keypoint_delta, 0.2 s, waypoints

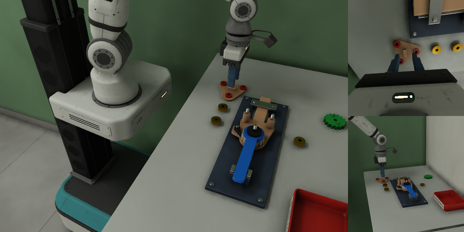R 172 515 771, 1 100 0, -42 0 -91, 34. Base. Camera 562, -1 65 76, 100 1 0

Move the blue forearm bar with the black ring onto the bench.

R500462467514500498486500502 B500500500
